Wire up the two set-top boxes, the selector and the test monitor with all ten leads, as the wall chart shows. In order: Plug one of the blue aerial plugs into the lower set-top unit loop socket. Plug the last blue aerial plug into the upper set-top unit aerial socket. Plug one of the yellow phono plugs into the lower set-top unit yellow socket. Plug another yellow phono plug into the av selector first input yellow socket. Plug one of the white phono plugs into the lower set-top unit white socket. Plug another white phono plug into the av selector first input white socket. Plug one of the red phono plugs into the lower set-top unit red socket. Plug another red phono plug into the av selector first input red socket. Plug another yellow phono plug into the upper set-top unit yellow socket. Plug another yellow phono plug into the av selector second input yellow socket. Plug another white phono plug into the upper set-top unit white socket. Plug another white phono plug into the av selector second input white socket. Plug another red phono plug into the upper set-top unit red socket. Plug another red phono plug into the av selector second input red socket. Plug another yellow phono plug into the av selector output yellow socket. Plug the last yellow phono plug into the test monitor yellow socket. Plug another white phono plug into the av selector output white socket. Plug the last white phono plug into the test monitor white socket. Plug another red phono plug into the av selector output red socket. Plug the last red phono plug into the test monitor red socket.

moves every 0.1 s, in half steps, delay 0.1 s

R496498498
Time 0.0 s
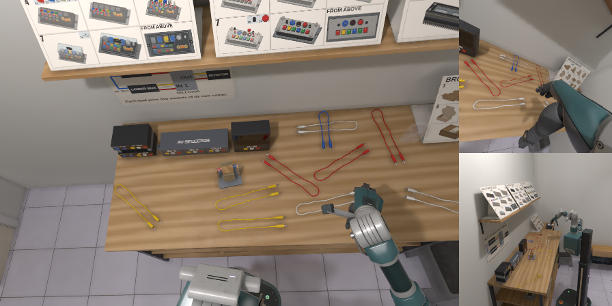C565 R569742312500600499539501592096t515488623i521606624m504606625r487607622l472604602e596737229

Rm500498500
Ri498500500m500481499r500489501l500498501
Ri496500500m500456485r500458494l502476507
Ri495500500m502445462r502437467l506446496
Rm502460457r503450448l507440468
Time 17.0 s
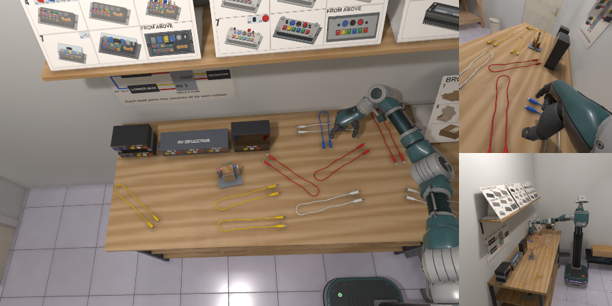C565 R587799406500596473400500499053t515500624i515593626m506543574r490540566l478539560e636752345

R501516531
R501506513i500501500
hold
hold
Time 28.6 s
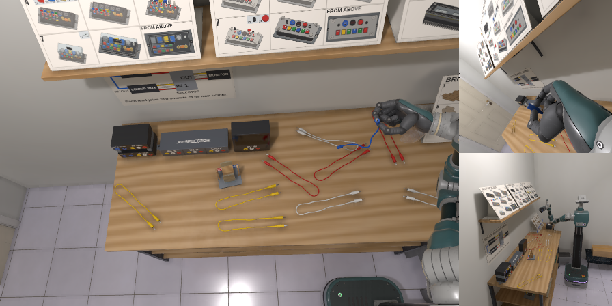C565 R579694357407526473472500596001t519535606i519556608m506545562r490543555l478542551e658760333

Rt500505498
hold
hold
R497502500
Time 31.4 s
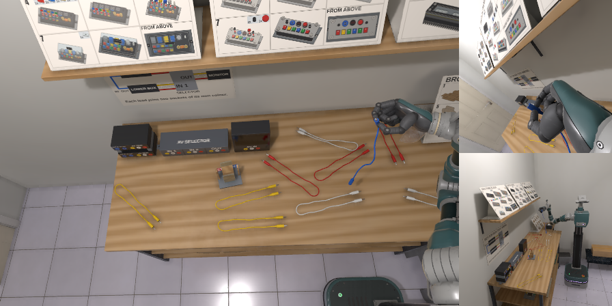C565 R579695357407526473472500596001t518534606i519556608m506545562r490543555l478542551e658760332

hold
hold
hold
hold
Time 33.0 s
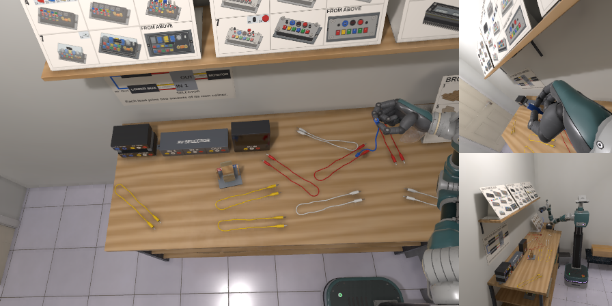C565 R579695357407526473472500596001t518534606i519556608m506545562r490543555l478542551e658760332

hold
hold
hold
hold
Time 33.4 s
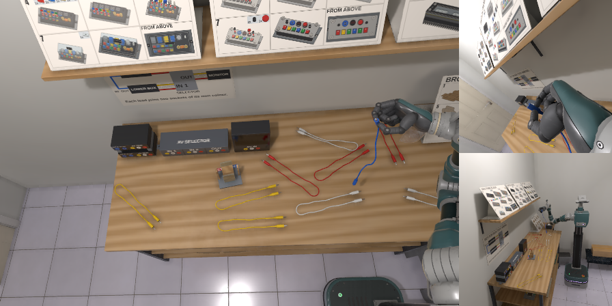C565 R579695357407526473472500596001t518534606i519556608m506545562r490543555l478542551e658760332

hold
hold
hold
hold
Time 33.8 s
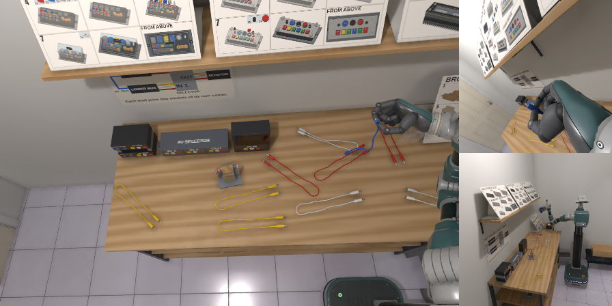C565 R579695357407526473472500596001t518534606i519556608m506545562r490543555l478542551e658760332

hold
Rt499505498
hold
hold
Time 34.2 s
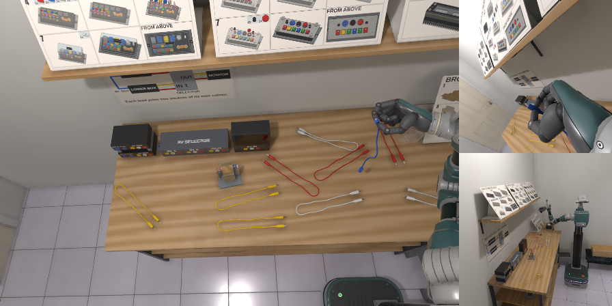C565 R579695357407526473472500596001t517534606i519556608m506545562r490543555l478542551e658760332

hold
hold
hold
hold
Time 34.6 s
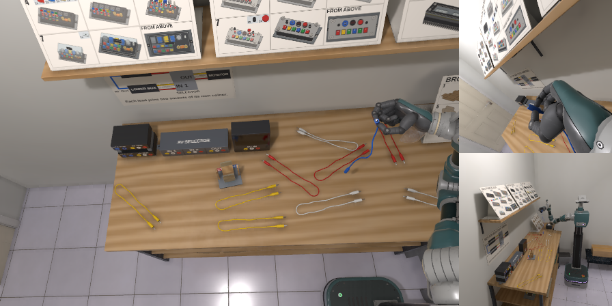C565 R579695357407526473472500596001t517534606i519556608m506545562r490543555l478542551e658760332

hold
hold
hold
hold
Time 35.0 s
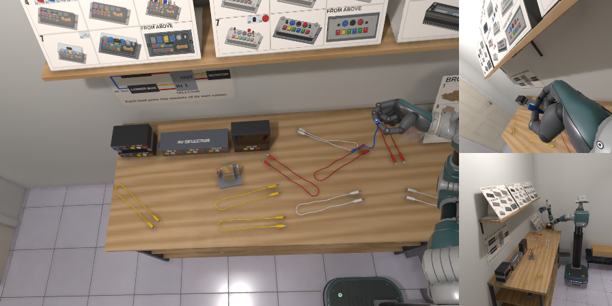C565 R579695357407526473472500596001t517534606i519556608m506545562r490543555l478542551e658760332

hold
hold
hold
hold
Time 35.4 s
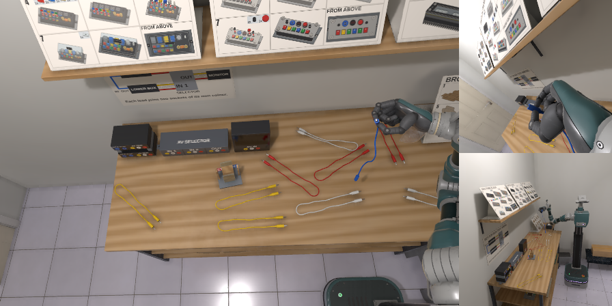C565 R579695357407526473472500596001t517534606i519556608m506545562r490543555l478542551e658760332

hold
hold
hold
hold
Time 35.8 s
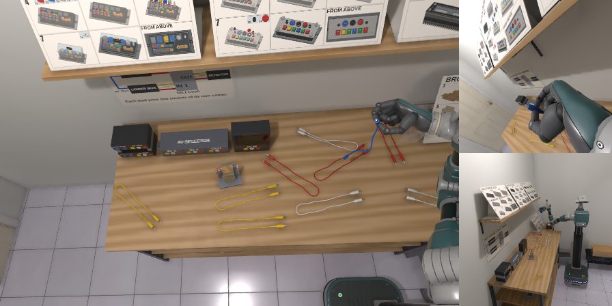C565 R579695357407526473472500596001t517534606i519556608m506545562r490543555l478542551e658760332

Rt502505497
hold
hold
hold
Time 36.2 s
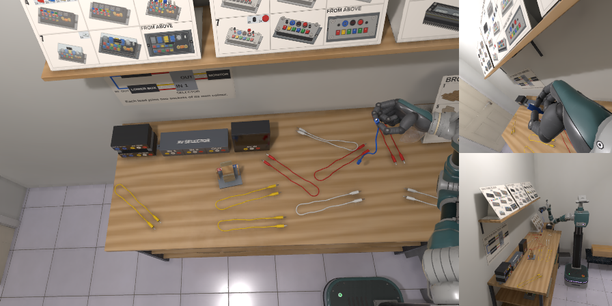C565 R579695357407526473472500596001t518534606i519556608m506545562r490543555l478542551e658760332

hold
hold
hold
hold
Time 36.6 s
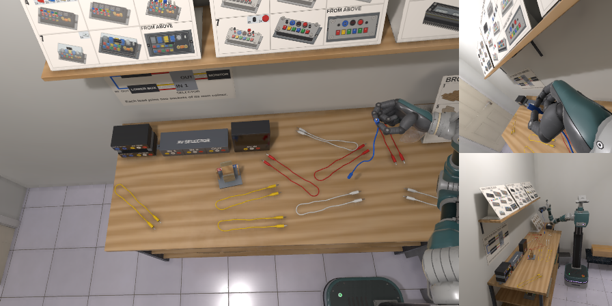C565 R579695357407526473472500596001t518534606i519556608m506545562r490543555l478542551e658760332

hold
hold
hold
hold
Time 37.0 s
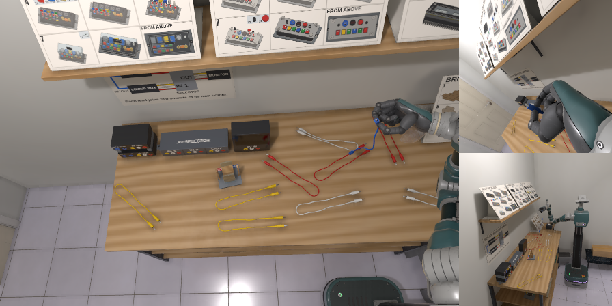C565 R579695357407526473472500596001t518534606i519556608m506545562r490543555l478542551e658760332

hold
hold
hold
hold
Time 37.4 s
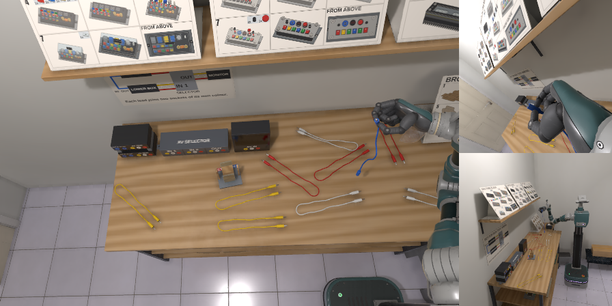C565 R579695357407526473472500596001t518534606i519556608m506545562r490543555l478542551e658760332

hold
hold
hold
hold
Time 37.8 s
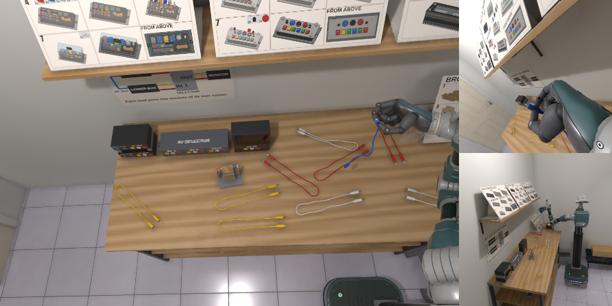C565 R579695357407526473472500596001t518534606i519556608m506545562r490543555l478542551e658760332

hold
hold
hold
hold
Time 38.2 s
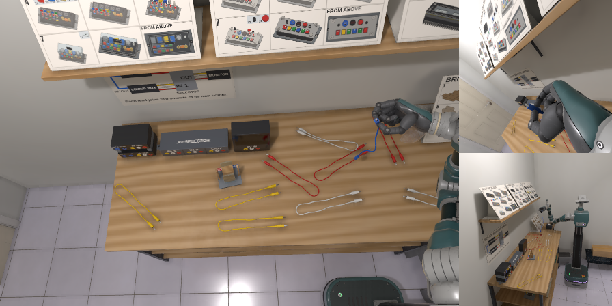C565 R579695357407526473472500596001t518534606i519556608m506545562r490543555l478542551e658760332

hold
hold
hold
hold
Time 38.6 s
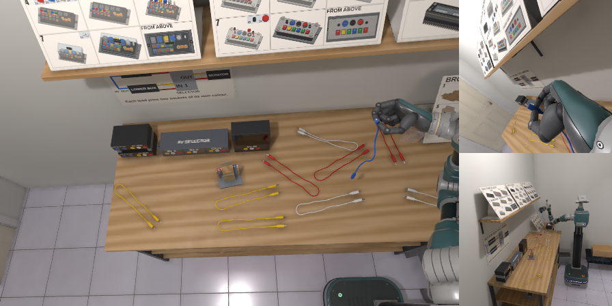C565 R579695357407526473472500596001t518534606i519556608m506545562r490543555l478542551e658760332

hold
hold
hold
hold
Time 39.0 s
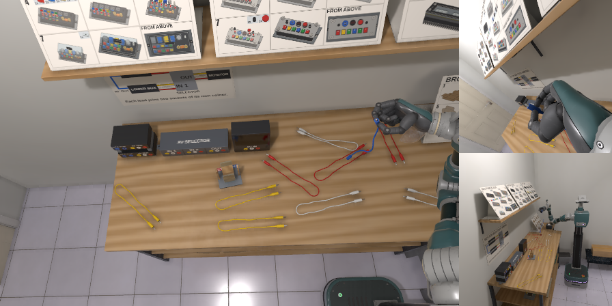C565 R579695357407526473472500596001t518534606i519556608m506545562r490543555l478542551e658760332

hold
hold
hold
hold
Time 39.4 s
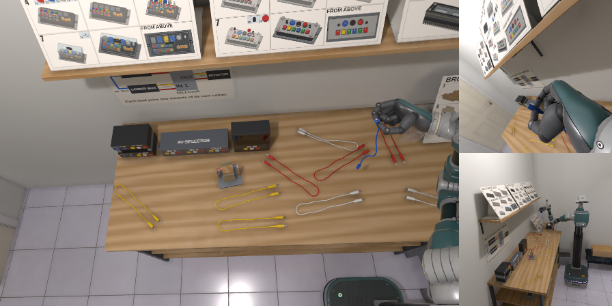C565 R579695357407526473472500596001t518534606i519556608m506545562r490543555l478542551e658760332

hold
hold
hold
hold
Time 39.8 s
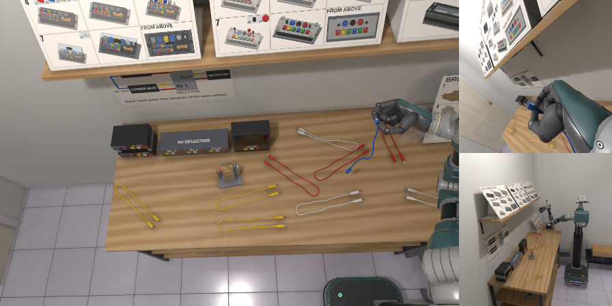C565 R579695357407526473472500596001t518534606i519556608m506545562r490543555l478542551e658760332

hold
hold
hold
hold
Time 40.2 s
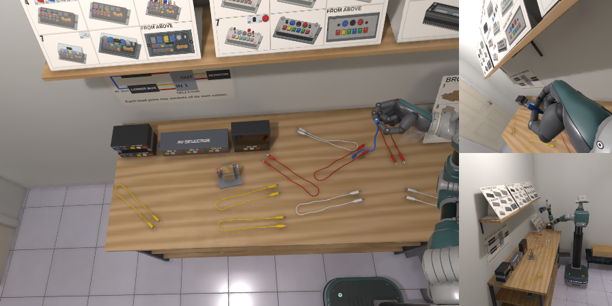C565 R579695357407526473472500596001t518534606i519556608m506545562r490543555l478542551e658760332

R497498497
R497490497e499492499
R499474496e499478499
R499460496e500462500
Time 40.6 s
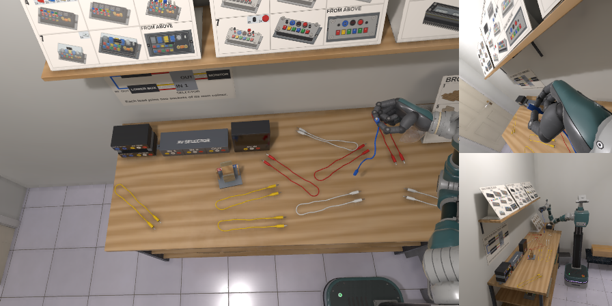C565 R578692357407525473472500596001t518534606i519556608m506545562r490543555l478542551e658758333

R499450496e498454504
R499448499e497452505
R499452499e499456501
R497456497e500456500
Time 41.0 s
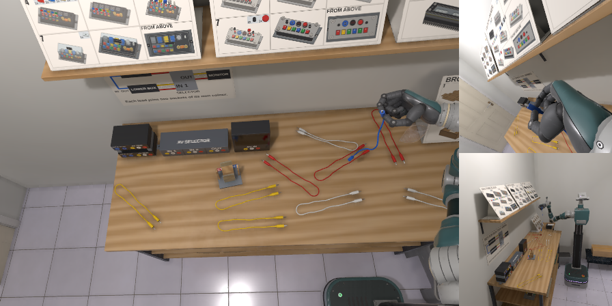C565 R579682357407525473472500596001t518534606i519556608m506545562r490543555l478542551e657748333

R497458497e500458500
R499458496e500460500
R499460496t499505498e500462497
R497456497e499458499
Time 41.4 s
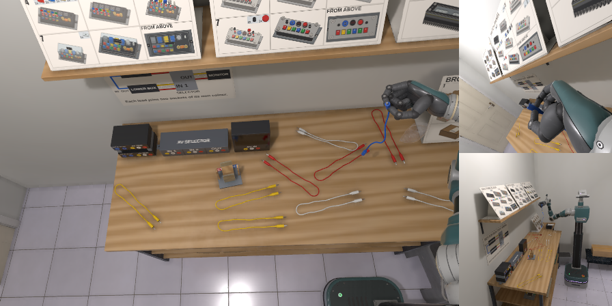C565 R579673357407526472472500596001t518534606i519556608m506545562r490543555l478542551e657739333

R497454497e500456500
R497460497e501460499
R497472497e503472492
R497486497e503486492
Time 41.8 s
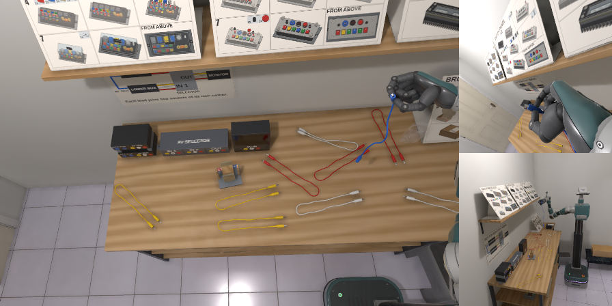C565 R578665357407526472472500596001t516535606i519556608m506545562r490543555l478542551e658731333

hold
hold
hold
hold
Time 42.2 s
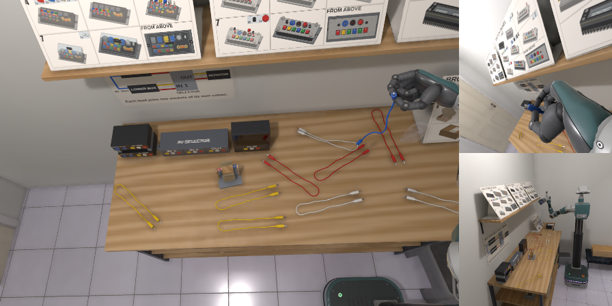C565 R578665357407526473472500596001t516535606i519556608m506545562r490543555l478542551e658730332

R499498496
hold
Rt502505498 B502501499
B506502499
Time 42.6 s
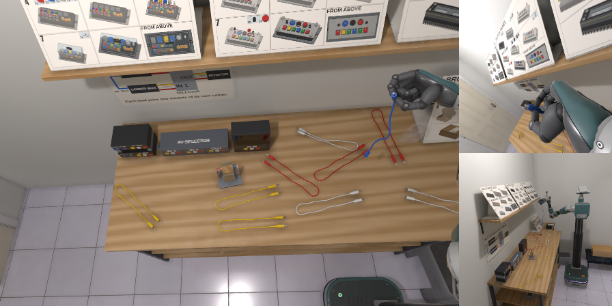C565 R579664357407526473472500596001t516535606i519556608m506545562r490543555l478542551e658730332

B511503498
B515503497
B519504496
B523506495
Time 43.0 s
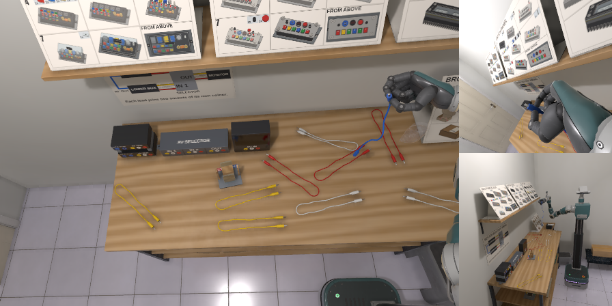C565 R574664356407526473472500596001t517534606i519556608m506545562r490543555l478542551e653730331

B526507494
B530508493
B534509492
B538510491
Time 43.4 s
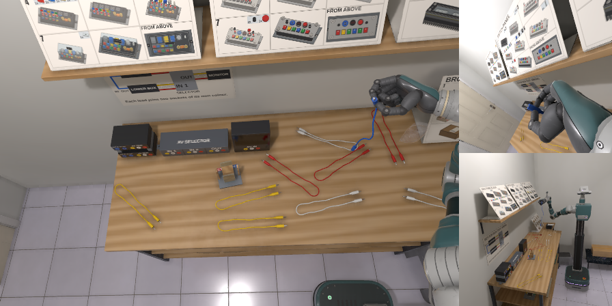C565 R564664354407525475474500597001t517534606i519556608m506545562r490543555l478542551e643730327

B541510491
B544511490
B547512489
B550512488
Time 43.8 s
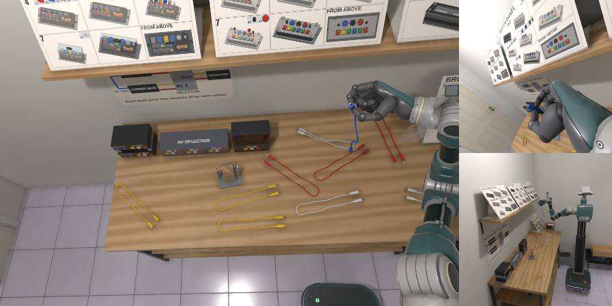C565 R550664351406526478477500597001t517534606i519556608m506545562r490543555l478542551e627730321

B553513488
B556514488
B559515487
B561515486
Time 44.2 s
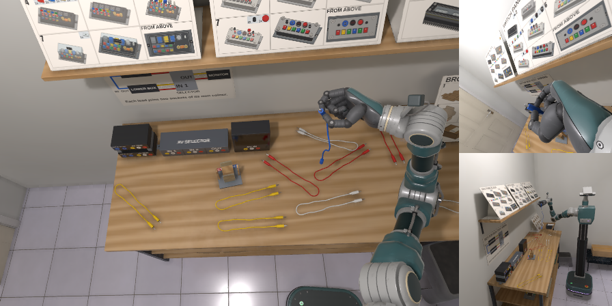C565 R531664348405525481481500598001t517534606i519556608m506545562r490543555l478542551e607730315

B562515486
B564516485
B566516485
B568516484
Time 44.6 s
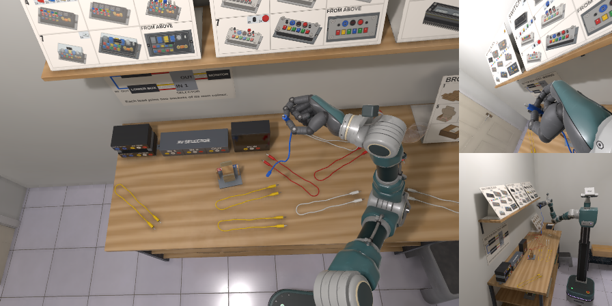C565 R510664345404525486485500599001t517534606i519556608m506545562r490543555l478542551e584730309

B568517485
B569517484
B570517484
B570517484
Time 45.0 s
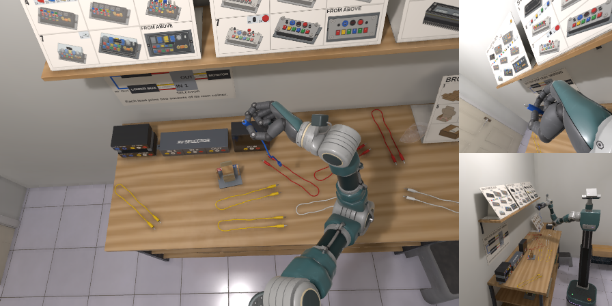C565 R486664343404526490490500599001t517534606i519556608m506545562r490543555l478542551e559730304

B570518485
B570517484
B570517484
B569517484
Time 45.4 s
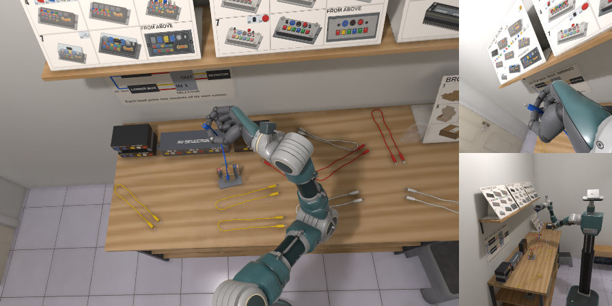C565 R462664342403526495495500600001t517534606i519556608m506545562r490543555l478542551e533730299

B568517485
B567516485
B566516485
B565516485
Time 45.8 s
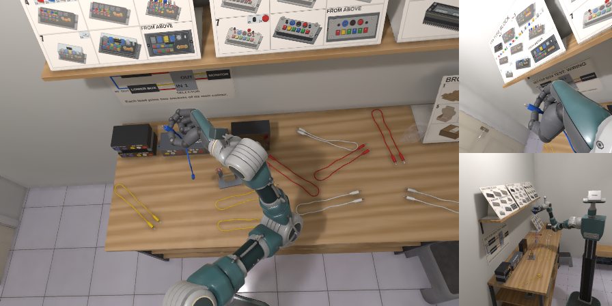C565 R438664342403526499499500600001t517534606i519556608m506545562r490543555l478542551e508730296

B563516486
B560515486
B558514487
B556514487
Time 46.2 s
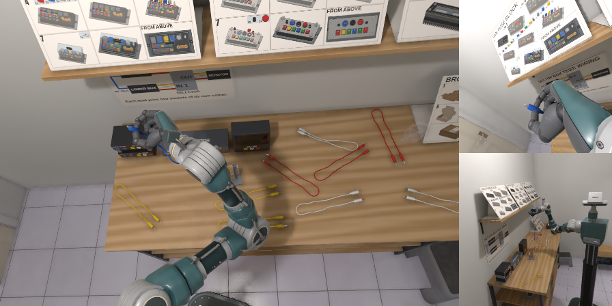C565 R417664343403526503503500600001t517534606i519556608m506545562r490543555l478542551e485730295

B553513488
B550512488
B547512489
B544512490
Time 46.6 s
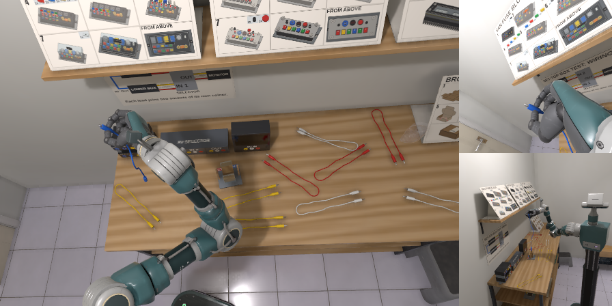C565 R400664345404526506507500600001t517534606i519556608m506545562r490543555l478542551e466730294

B541511491
B537509492
B533508492
B530507493
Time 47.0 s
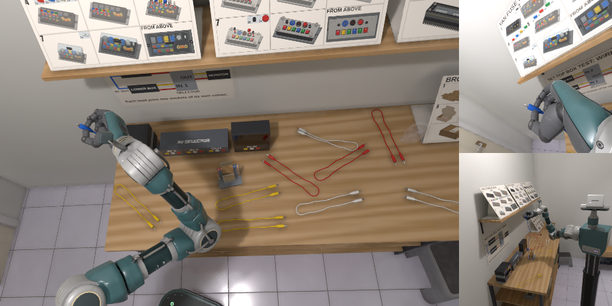C565 R387664346404526509509500600001t517534606i519556608m506545562r490543555l478542551e452730294

B526507494
B522506495
B518505496
B515503497
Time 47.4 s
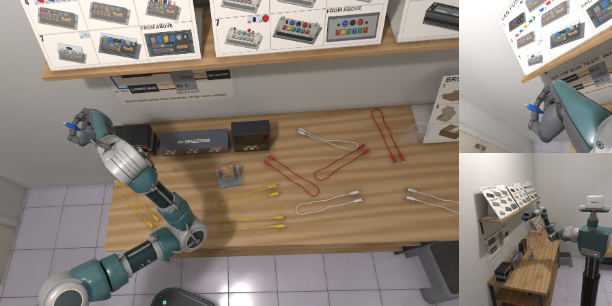C565 R379664347404526510511500599001t517534606i519556608m506545562r490543555l478542551e443730294

B510502498
B506502498
hold
hold
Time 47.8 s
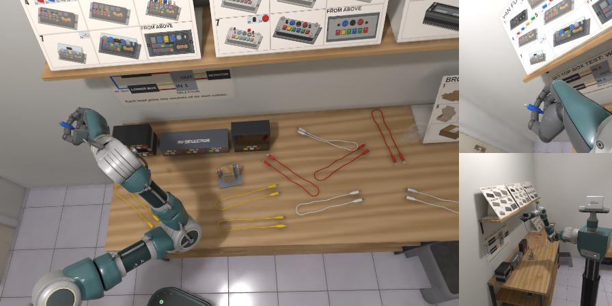C565 R377664348404526511511500599001t517534606i519556608m506545562r490543555l478542551e441730294

hold
hold
hold
hold
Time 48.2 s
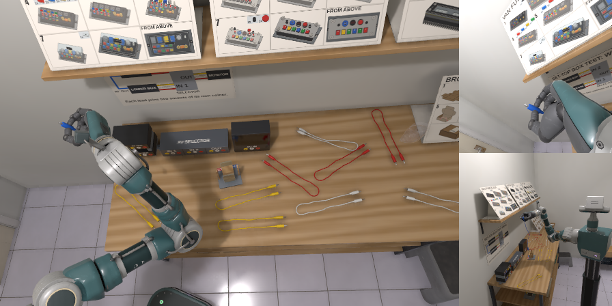C565 R378664348404526511511500599001t517534606i519556608m506545562r490543555l478542551e441730294

hold
hold
hold
R510518496499504499500
